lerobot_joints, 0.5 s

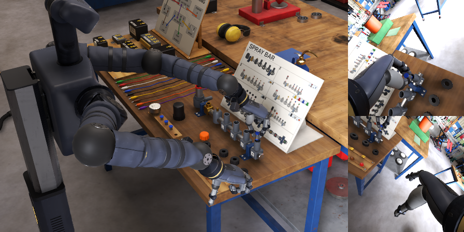R joints 43 124 -68 130 83 -24 20, 335 -470 1021, 0 0 -100, 100 1 0, 96, tips 15 -12 123, 24 105 124, 6 106 125, -10 40 66, -22 39 59. L joints 79 -14 -86 50 53 -58 42, 617 -214 979, 2 -1 -100, -87 50 -2, 4, tips 15 -35 124, 24 -54 126, 6 -55 126, -10 -41 60, -21 -40 54. Torso joints 743. Base. Camera -232 -1348 1985, 35 76 -55, 89 -45 -5
{"right_j1.pos": 42.8, "right_j2.pos": 123.6, "right_j3.pos": -68.4, "right_j4.pos": 130.1, "right_j5.pos": 83.3, "right_j6.pos": -23.6, "right_j7.pos": 20.1, "right_grip.pos": 100, "right_thumb_x.pos": 15.1, "right_thumb_y.pos": -12.3, "right_thumb_z.pos": 123.0, "right_index_x.pos": 23.8, "right_index_y.pos": 105.4, "right_index_z.pos": 124.3, "right_middle_x.pos": 6.2, "right_middle_y.pos": 106.3, "right_middle_z.pos": 125.3, "right_ring_x.pos": -9.8, "right_ring_y.pos": 39.9, "right_ring_z.pos": 66.0, "right_little_x.pos": -21.6, "right_little_y.pos": 38.6, "right_little_z.pos": 59.3, "left_j1.pos": 79.0, "left_j2.pos": -14.4, "left_j3.pos": -85.6, "left_j4.pos": 50.3, "left_j5.pos": 53.0, "left_j6.pos": -58.2, "left_j7.pos": 41.8, "left_grip.pos": 4, "left_thumb_x.pos": 15.1, "left_thumb_y.pos": -35.3, "left_thumb_z.pos": 124.0, "left_index_x.pos": 23.8, "left_index_y.pos": -54.1, "left_index_z.pos": 125.6, "left_middle_x.pos": 6.1, "left_middle_y.pos": -54.7, "left_middle_z.pos": 125.6, "left_ring_x.pos": -10.2, "left_ring_y.pos": -40.9, "left_ring_z.pos": 60.0, "left_little_x.pos": -21.4, "left_little_y.pos": -40.3, "left_little_z.pos": 54.3, "t1.pos": 742.6, "forward.pos": 0.0, "left.pos": 0.0, "turn_left.pos": 0.0}

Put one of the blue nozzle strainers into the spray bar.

{"right_j1.pos": 42.8, "right_j2.pos": 123.6, "right_j3.pos": -68.4, "right_j4.pos": 130.1, "right_j5.pos": 83.3, "right_j6.pos": -23.6, "right_j7.pos": 20.0, "right_grip.pos": 100, "right_thumb_x.pos": 14.9, "right_thumb_y.pos": -12.0, "right_thumb_z.pos": 123.1, "right_index_x.pos": 23.1, "right_index_y.pos": 105.6, "right_index_z.pos": 124.3, "right_middle_x.pos": 5.9, "right_middle_y.pos": 106.3, "right_middle_z.pos": 125.3, "right_ring_x.pos": -9.8, "right_ring_y.pos": 40.0, "right_ring_z.pos": 66.0, "right_little_x.pos": -21.5, "right_little_y.pos": 38.6, "right_little_z.pos": 59.2, "left_j1.pos": 78.0, "left_j2.pos": -15.1, "left_j3.pos": -85.8, "left_j4.pos": 48.5, "left_j5.pos": 52.4, "left_j6.pos": -56.9, "left_j7.pos": 41.2, "left_grip.pos": 0, "left_thumb_x.pos": 15.4, "left_thumb_y.pos": -40.7, "left_thumb_z.pos": 122.1, "left_index_x.pos": 22.9, "left_index_y.pos": -50.8, "left_index_z.pos": 124.5, "left_middle_x.pos": 6.4, "left_middle_y.pos": -51.1, "left_middle_z.pos": 123.6, "left_ring_x.pos": -10.4, "left_ring_y.pos": -41.1, "left_ring_z.pos": 59.6, "left_little_x.pos": -21.2, "left_little_y.pos": -39.9, "left_little_z.pos": 54.8, "t1.pos": 742.6, "forward.pos": -0.1, "left.pos": 0.0, "turn_left.pos": 0.0}
